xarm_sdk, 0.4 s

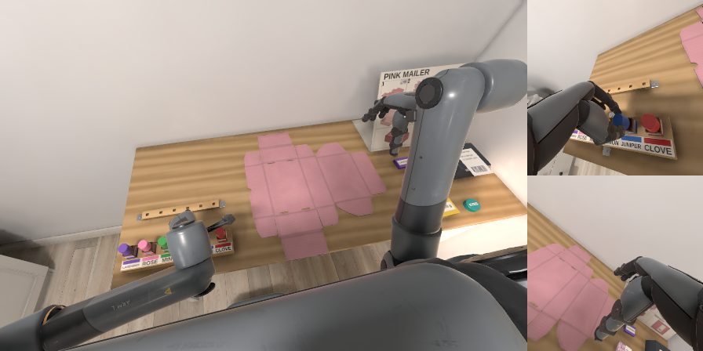R 436 -381 320, 0 0 -100, 100 0 0, 96, tips 17 -13 122, 29 106 123, 6 107 125, -18 107 121. L 364 122 96, -4 -5 -100, -87 -49 6, 10, tips 16 -28 124, 25 -63 125, 6 -45 64, -14 -43 56. Base. Camera 119 -16 712, 54 -12 -83, -21 -98 0
right.set_servo_cartesian([436.3, -381.1, 319.7, -180.0, 0.0, 90.0])
right.set_gripper_position(850)
right.move_thumb(16.9, -12.7, 121.9)
right.move_index(29.1, 106.0, 123.5)
right.move_middle(5.6, 107.0, 124.6)
right.move_ring(-18.0, 106.8, 121.1)
left.set_servo_cartesian([364.2, 121.9, 96.2, 176.3, -1.5, -60.2])
left.set_gripper_position(86)
left.move_thumb(16.2, -27.8, 123.6)
left.move_index(25.0, -63.0, 124.9)
left.move_middle(5.6, -45.0, 63.7)
left.move_ring(-13.6, -43.2, 55.9)
base.move(0.0, 0.0, 0.0)

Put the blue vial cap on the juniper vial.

right.set_servo_cartesian([436.3, -380.7, 319.9, -180.0, 0.0, 90.0])
left.set_servo_cartesian([367.7, 121.4, 95.9, 176.4, -1.1, -104.0])
left.set_gripper_position(0)
left.move_thumb(20.2, -46.8, 117.6)
left.move_index(22.9, -44.0, 116.9)
left.move_middle(5.6, -45.1, 63.8)
left.move_ring(-13.5, -43.2, 55.9)
